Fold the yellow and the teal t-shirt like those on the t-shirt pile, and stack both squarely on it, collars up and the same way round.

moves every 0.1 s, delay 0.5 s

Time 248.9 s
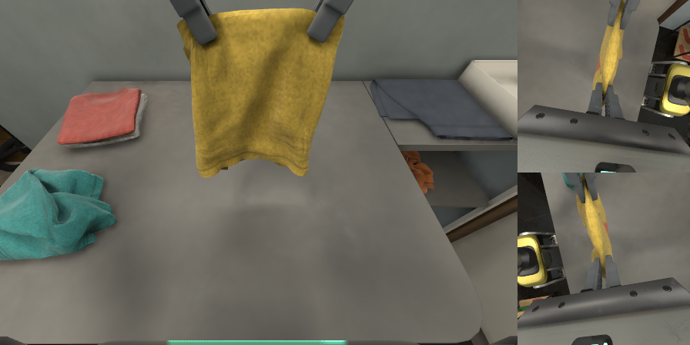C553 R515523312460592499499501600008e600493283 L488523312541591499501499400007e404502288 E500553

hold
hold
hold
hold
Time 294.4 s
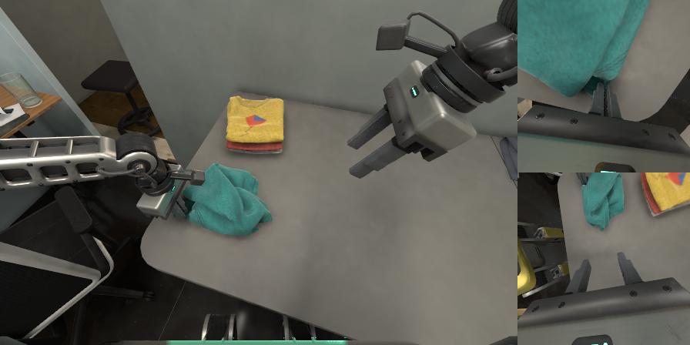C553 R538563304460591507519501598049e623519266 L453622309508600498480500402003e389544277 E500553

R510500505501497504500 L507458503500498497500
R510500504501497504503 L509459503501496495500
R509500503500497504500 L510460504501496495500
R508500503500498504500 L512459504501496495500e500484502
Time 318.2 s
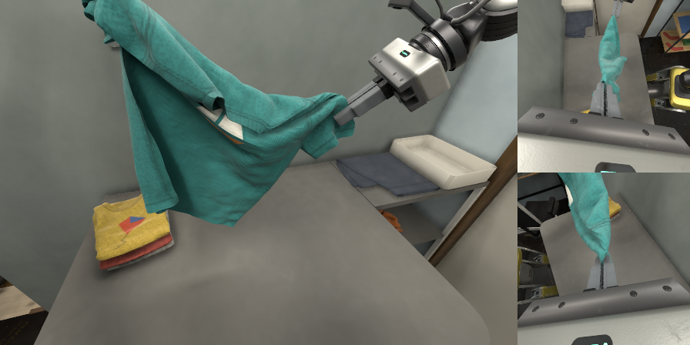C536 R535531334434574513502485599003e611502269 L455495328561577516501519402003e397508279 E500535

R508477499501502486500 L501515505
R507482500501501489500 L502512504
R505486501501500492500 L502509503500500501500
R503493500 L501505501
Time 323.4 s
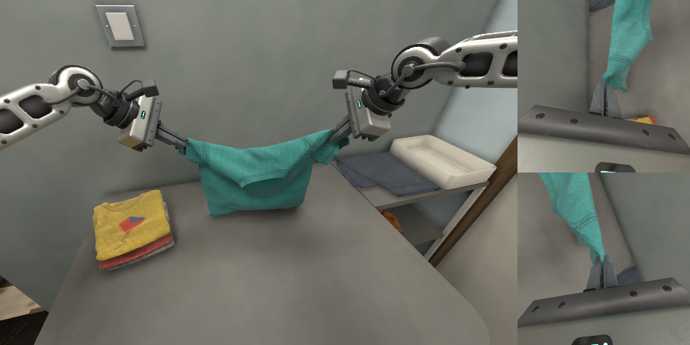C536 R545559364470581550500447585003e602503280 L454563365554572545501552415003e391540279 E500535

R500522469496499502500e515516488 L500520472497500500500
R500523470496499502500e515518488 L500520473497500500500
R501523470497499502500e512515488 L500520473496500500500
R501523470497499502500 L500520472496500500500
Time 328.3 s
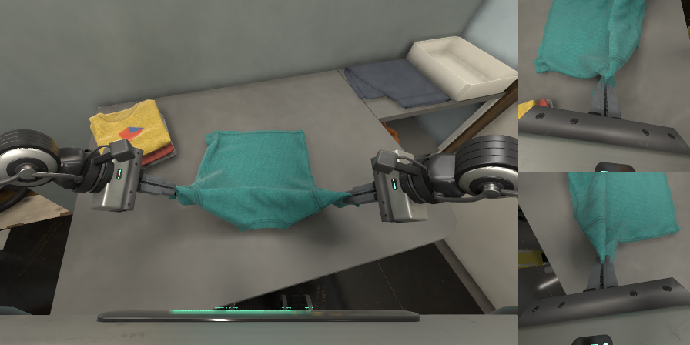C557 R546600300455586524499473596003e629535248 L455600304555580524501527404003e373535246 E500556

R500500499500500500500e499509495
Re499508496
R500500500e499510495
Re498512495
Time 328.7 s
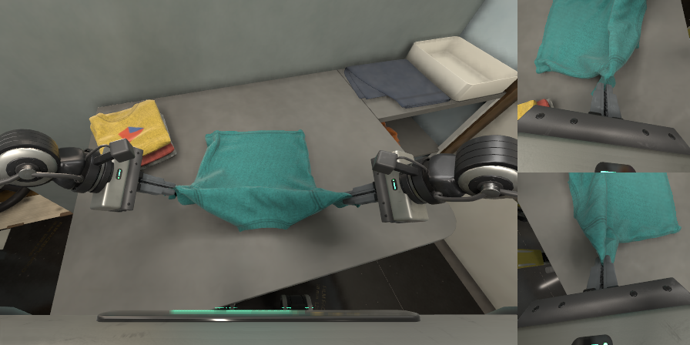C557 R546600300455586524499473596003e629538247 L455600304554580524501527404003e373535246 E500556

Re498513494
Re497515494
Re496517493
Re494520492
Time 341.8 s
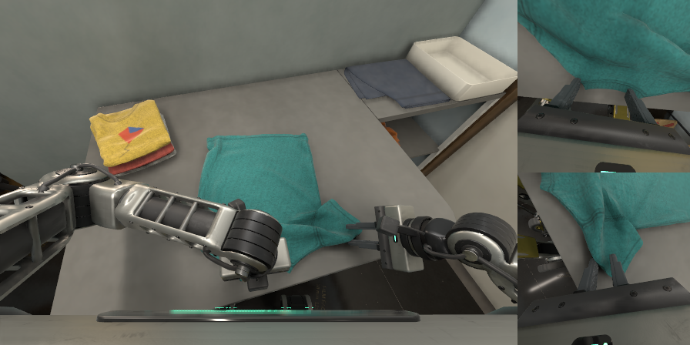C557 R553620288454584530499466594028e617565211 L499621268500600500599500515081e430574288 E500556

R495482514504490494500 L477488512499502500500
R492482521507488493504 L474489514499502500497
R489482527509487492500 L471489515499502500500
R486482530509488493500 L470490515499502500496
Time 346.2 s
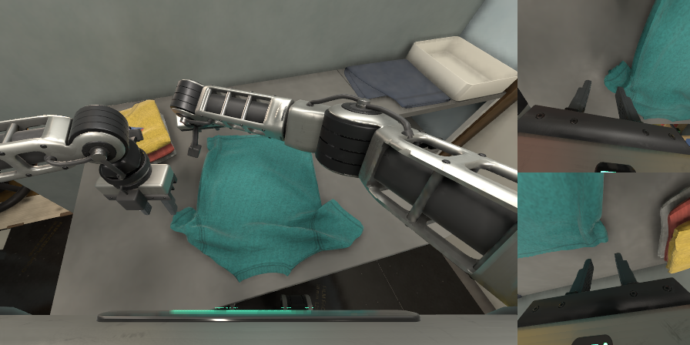C557 R464611361491584554401499485040e531554298 L449608295500600495600500501044e383545269 E500556

R499514500500500499500 L501518500502500500497
R500510500 L500515501501500500497
R500508499500500500500 L500511500
R500504500
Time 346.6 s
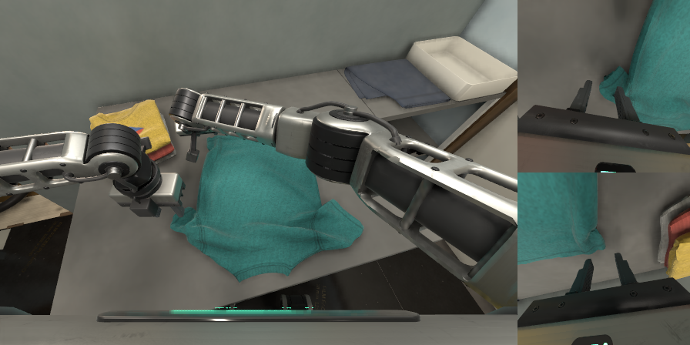C557 R462616361491584554401500485040e527555296 L451615297500600503600500501042e385549270 E500556

L500501500
hold
hold
L500501500
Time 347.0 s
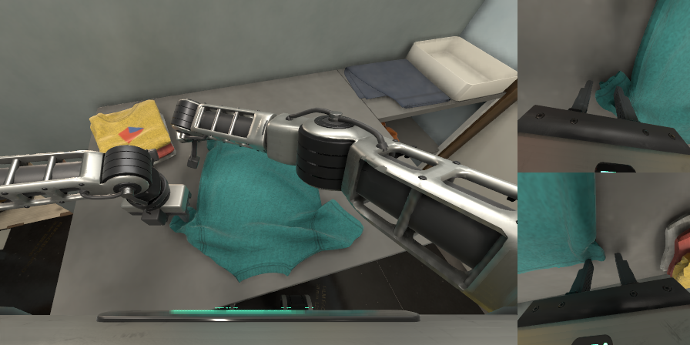C557 R461621361492584554401500485040e524556294 L452622297500600506600500501039e386551270 E500556

R500501501
L500502500
R500502501
R501502501500500500495 L500502500500500500496
L501502500
R502501501500500500496 L502502500500500501495
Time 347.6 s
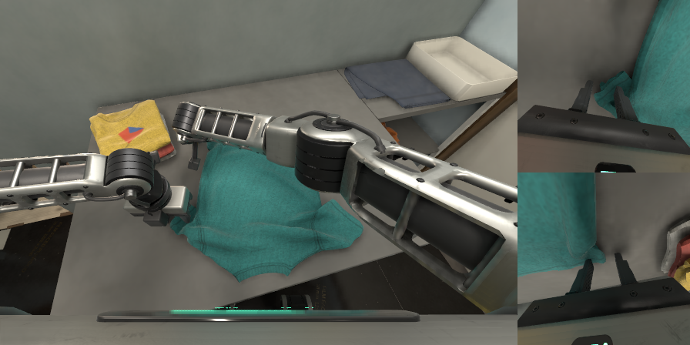C557 R461622361492584554401500485040e524556294 L452623297500600506600500501039e386551270 E500556

R503502501
R503502501500500500495 L502502500500500500495
R503503501
R503503501500500500495 L502502500500500500495
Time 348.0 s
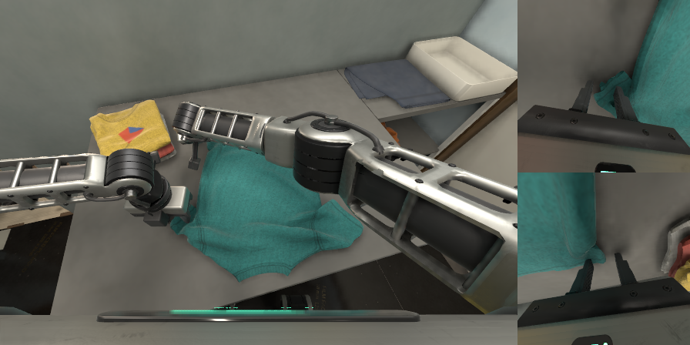C557 R461622362492584554401500485035e524556294 L452623297500600506600499501035e386551270 E500556

R504503501 L503503500
R504503501499501500495 L502503500499500501495
R504503502 L502502500
R503504502499500500495 L502503500500500500496
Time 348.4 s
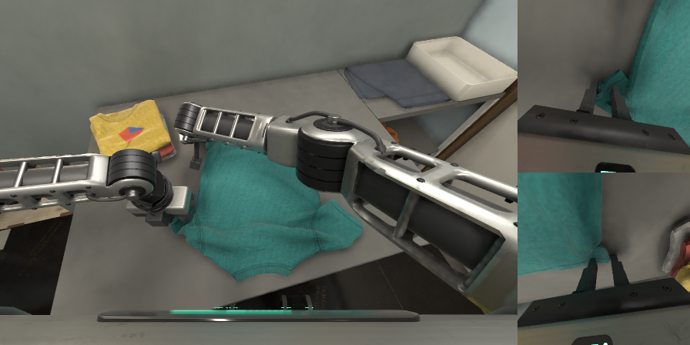C557 R462622362492583554401500485025e525556294 L453623297500600506600500501025e386552271 E500556

R503504501 L502503500
R504504500500500500497 L502502500500500500497
R504504501 L502502500
R504504501499501500495 L502503500
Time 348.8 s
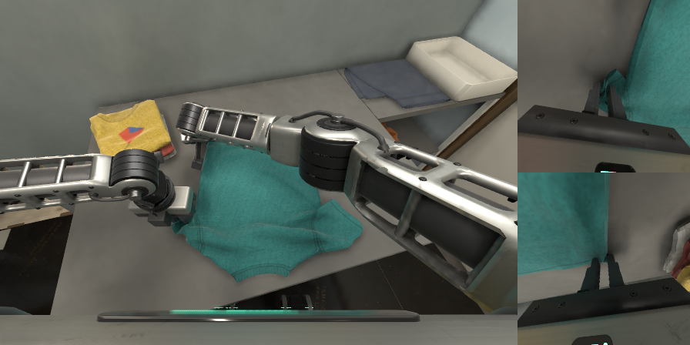C557 R463622362492583554401500485015e526556295 L454623297500600505600500501014e387552272 E500556

R504504501 L502502500
L502502500
R503504501
hold
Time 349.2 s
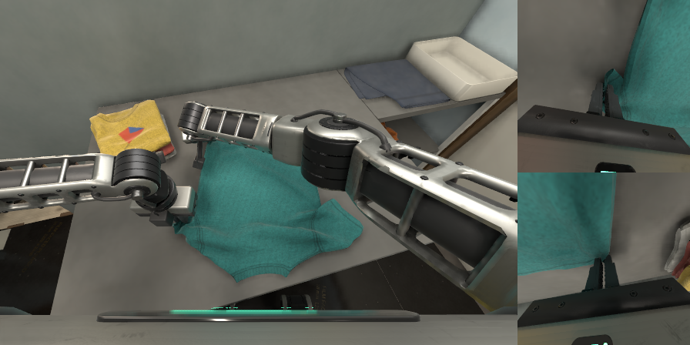C557 R464622362491583555401500484006e527556295 L455623297500600506600500501006e388553272 E500556

hold
hold
hold
hold
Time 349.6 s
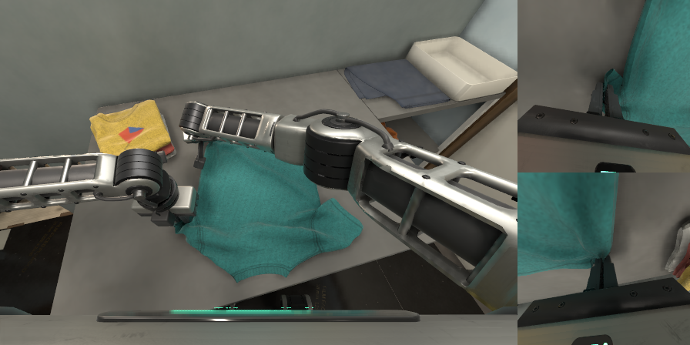C557 R464622362491583554401500485003e527556296 L455623297500600506600500501006e388553273 E500556

hold
R503502500 L498498500
R503499500499501501500 L495492499500500501500
R503495501499501502500 L494486499501500501495
R503491500499501502500 L496481500502500501500
R504490500498501503500 L502478500502500501500
R506490500498501504500 L509477500502500501500
R508490500499502504500 L515478500503500501500
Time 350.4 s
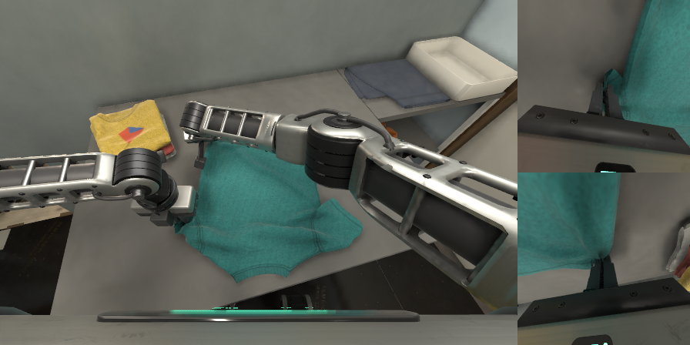C557 R465622362491584554401499485003e529556296 L454621297499600506600501501006e387552272 E500556

R510490500500502504500 L518481500503500501500
R511491500499501504500 L521483500503500501500
R512493500499501504500 L523485499502500501500
R513494500499501504500 L524487499502501501500
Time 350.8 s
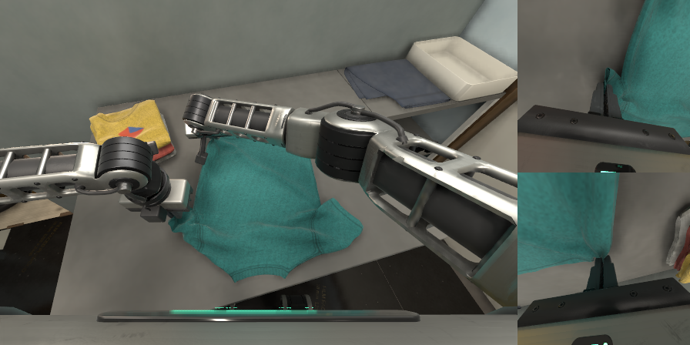C557 R467618362488585552401494487003e534555299 L455612297498600509600502501004e387549273 E500556

R514495500499501504500 L524490500503501501500
R514497500499501504500 L526494500503500501500e527503522
R514499500499502504500 L527497500503500501500
R514500500499502504500 L527499500
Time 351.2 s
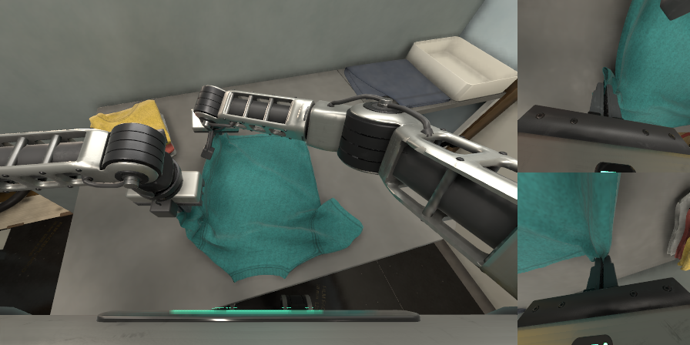C557 R471614362485584552401489489003e541555301 L463605297497599513600503501004e392550279 E500556

R515499500499501504500 L527500500502500500500
R515500499499501503500 L527501500503500500500e530500515
R515502500499501503500 L527503500503500501500e531493517
R513503500499501504500 L525507501503500501500e530497513
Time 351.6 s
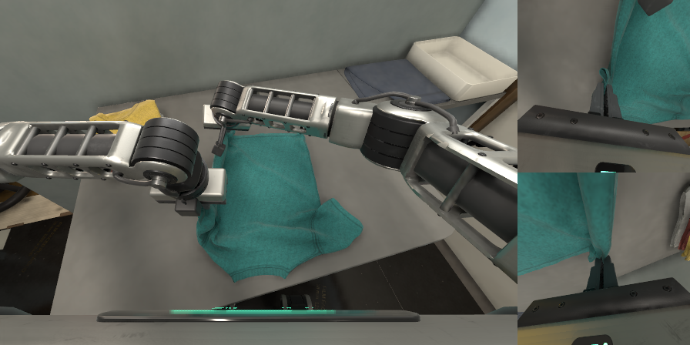C557 R477612362481584551402483491003e550555302 L474601296495598517600504501004e403552288 E500556

R513504500499501504500 L524511500502500501500
R513505500499502504500 L523513500503500501500
R512506500499502505500 L521515500503501501500
R510507501500501505500 L517517500503501500500
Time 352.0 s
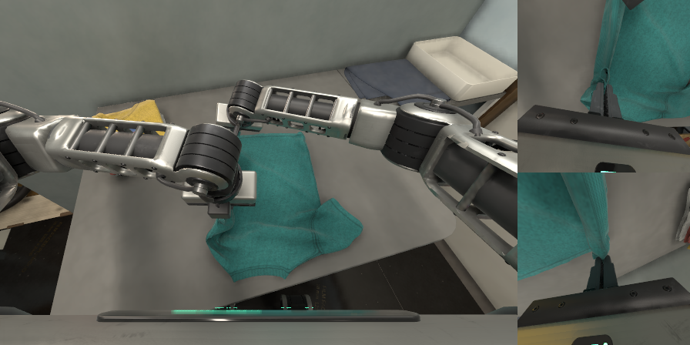C557 R483612362478583550403478493003e558556302 L486601297494598521600505501004e416554296 E500556

R507507501500501504500 L514517500503500500500
R505507500499501502500 L510514500
R504505500499501502500 L506511500501500500500
R502503500 L503506500
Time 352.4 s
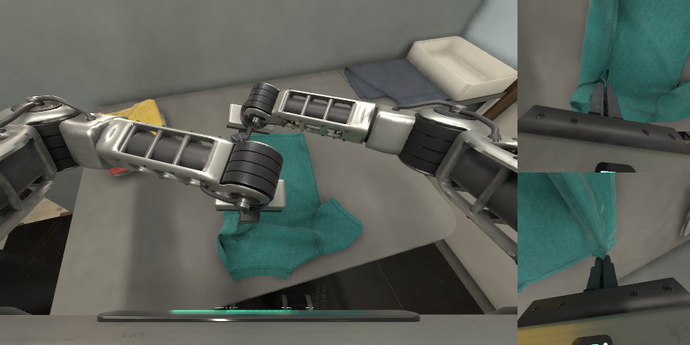C557 R490614362473583549404471496003e567558300 L497607297492596525600508501004e431555300 E500556

hold
L500500500
hold
hold
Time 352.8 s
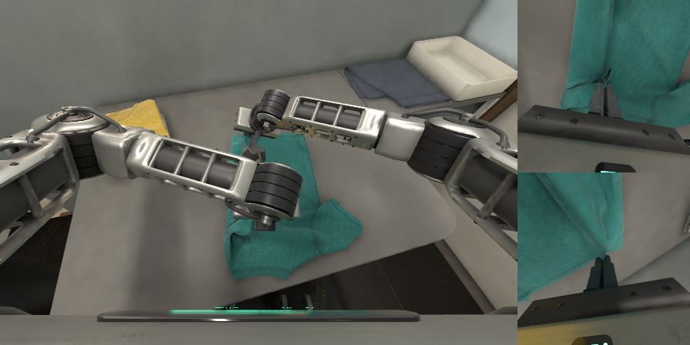C557 R492617362470582549406466498003e570560299 L502613297492596528600508502004e436559299 E500556

L501501499500500501500
R500500500 L503502499
R501501500500500501500 L506503498501501501500
R502502500 L509504498
R502502500500501502500 L510505498501500500500
R502502500 L509505498501500500500
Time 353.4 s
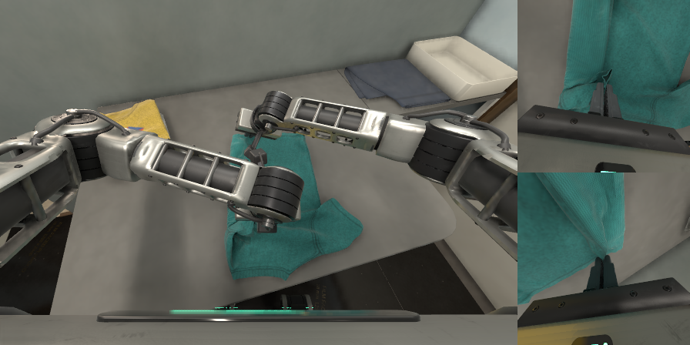C557 R493617362469582549406466498003e570560299 L502614297492596528600508502004e437559299 E500556

L509505497e511499501
R501502500500500501500 L508505497501500500500e511496502
L507503498e510494503
R501501500500500501500 L505502499e507494503
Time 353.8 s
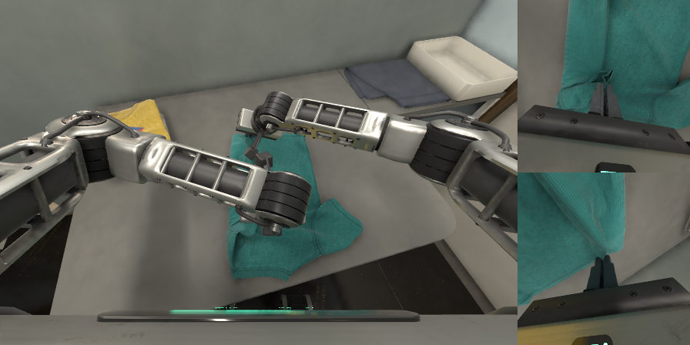C557 R493617362469581549406465498003e571560299 L505615296491595529600509501004e440560299 E500556

hold
hold
hold
hold
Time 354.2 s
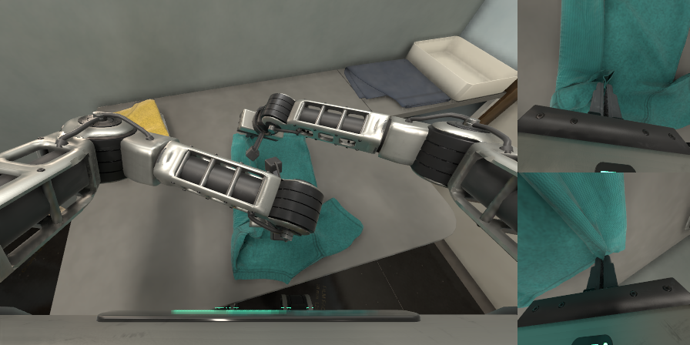C557 R493618362468581549407463499003e572561298 L509617295491595530600509501004e445560299 E500556

R499498500 L498496501
R497496500 L495492501
R494494501 L492489501
R492493500 L490487501
R491492500 L487485502
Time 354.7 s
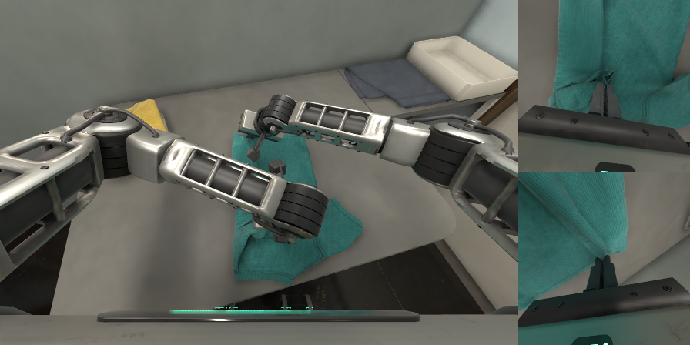C557 R494618362467580549407463499003e572561298 L510618295491595531600509501004e447558300 E500556

R490492500 L485484502
R488492501501501499500 L483485502
R487493501501501498500 L482487501e484484504
R486495500500500497500 L481488501e484476506
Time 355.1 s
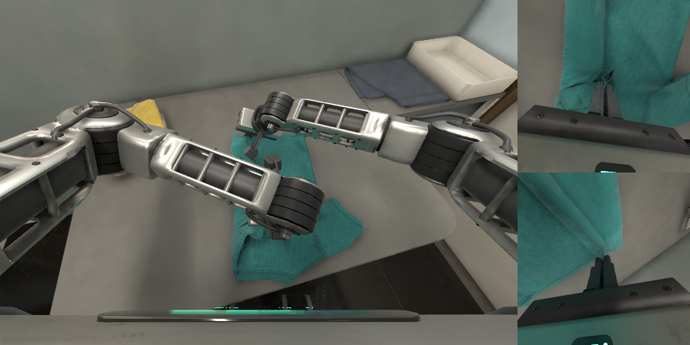C557 R491616362467580549407463499003e571560299 L507613295491595531600509501004e443556301 E500556

R486496499500500496500 L480489500
R485496499501500495500 L479491500
R484495500501500495500 L479491501
R485496500500500494500 L479491501
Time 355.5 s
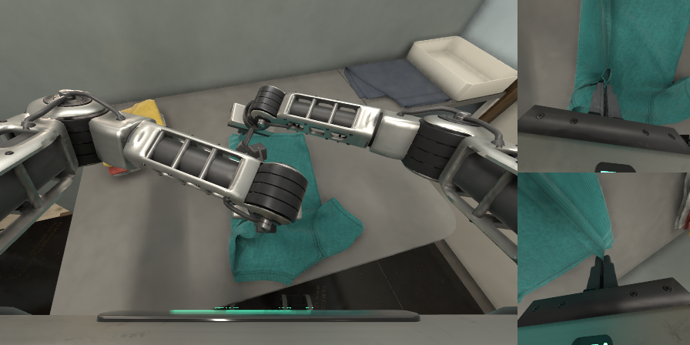C557 R486613363469581550407464499003e566559300 L499607296491595531600509501004e436551303 E500556

R486497500500500494500 L481493500
R493499500 L492498500
R502502500500500501500 L505504500
R509505500499500504500 L515508500
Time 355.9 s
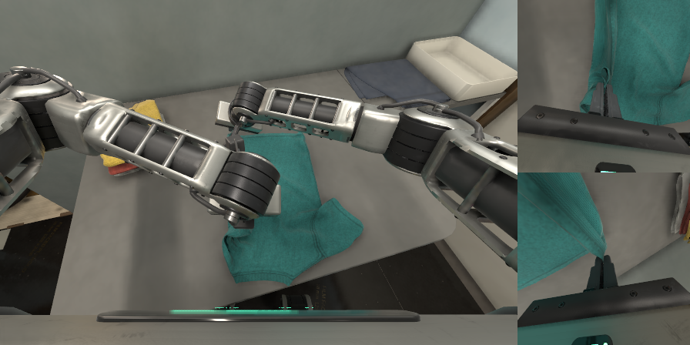C557 R480611362474582551404471499003e558557302 L490602296491595531600509501004e427545303 E500556

R511506500499500505500e516509496 L518511500
R511506500500500505500 L518513500
R511507500500500504500 L518515500
R510508500500500504500 L516517500
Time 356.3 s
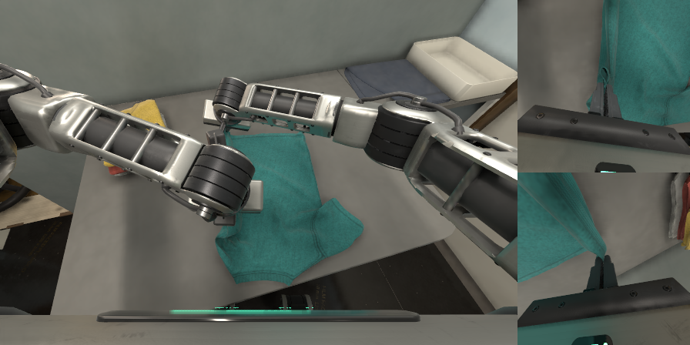C557 R477611362478583551403475499003e553556302 L487601296491595531600509501004e423544302 E500556

R509509500499500504500 L514517500
R507509500500500504500 L511517499
R506508500500500503500 L509516499
R504506500500500502500 L506513499
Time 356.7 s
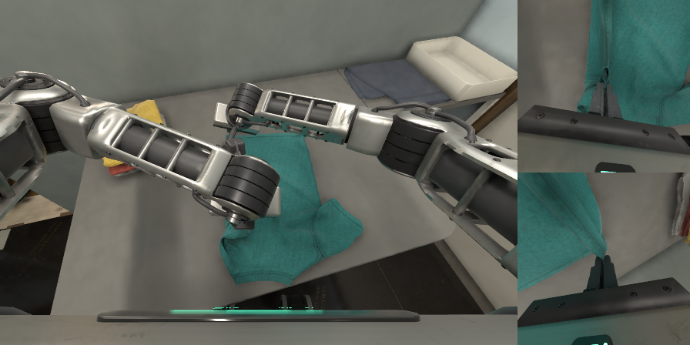C557 R482614362472582550405469499003e560559301 L495607296491595531600509501004e432549303 E500556

R503505500 L504510499
R502503500500500501500
L501502500
hold
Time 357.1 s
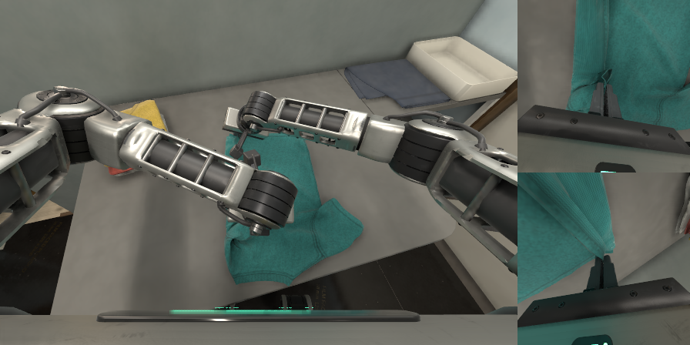C557 R485617362468580550407464499003e564562299 L500615296491595531600509501004e437553302 E500556

L500500500
R500499500500500500521 L500500500501500500520
R501499500 L502500500
R504500501 L505500499
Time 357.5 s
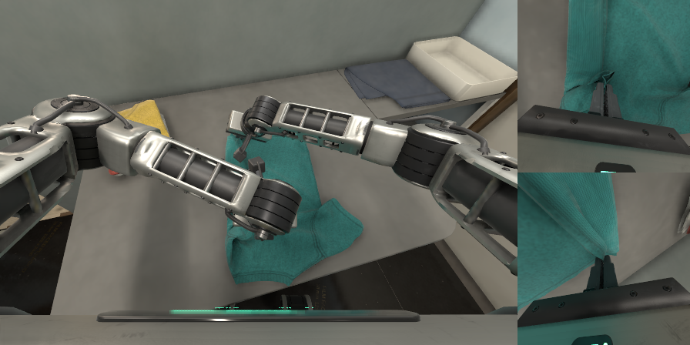C557 R486619362467580550407462499003e565562299 L501617296491595531600509501004e438554302 E500556

R506500501 L507501499
R508500500 L509501498
R509500500 L510501497
R510501500 L511500497
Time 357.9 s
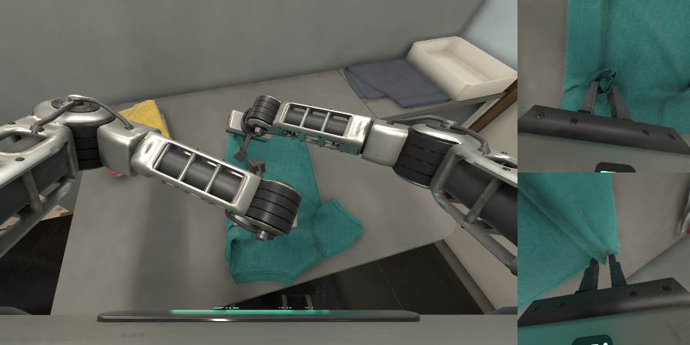C557 R486619362467580550407462499024e565562299 L501617296491594532600509501024e439555302 E500556

R510501500 L512500497e513499501
R511500500 L512500498
R510496499 L510497500
R509493499 L507494501
